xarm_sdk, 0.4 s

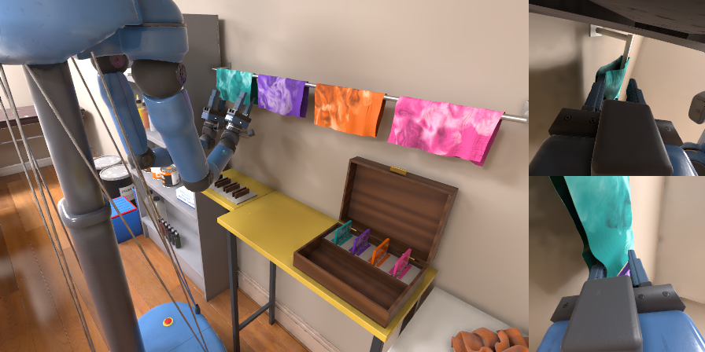R 544 102 435, 52 4 85, -85 -8 52, 40. L 521 285 422, 38 4 93, -92 -8 38, 40. Base. Camera -179 -928 693, 56 70 -44, 79 -62 1
right.set_servo_cartesian([544.1, 101.6, 435.4, 31.4, -0.1, 95.0])
right.set_gripper_position(360)
left.set_servo_cartesian([520.8, 284.6, 421.8, 22.2, 0.1, 95.1])
left.set_gripper_position(362)
base.move(0.0, 0.0, 0.0)

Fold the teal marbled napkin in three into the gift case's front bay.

right.set_servo_cartesian([543.2, 101.7, 434.7, 31.4, -0.1, 95.0])
right.set_gripper_position(0)
left.set_servo_cartesian([520.5, 284.7, 421.8, 22.2, 0.1, 95.1])
left.set_gripper_position(1)
base.move(-0.1, -0.1, 0.0)
